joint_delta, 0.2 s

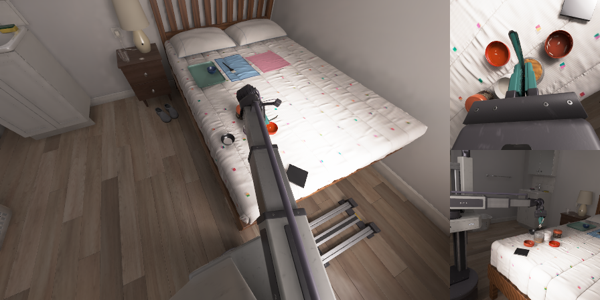R joints -72 163 163 -36 -96 99, 374 635 179, 51 -29 -81, -50 -87 -1, 5. Torso joints 457. Base. Camera -17 234 725, 22 50 -84, 92 -40 0

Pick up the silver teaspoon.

R499500500500499500495 T492 B500500500
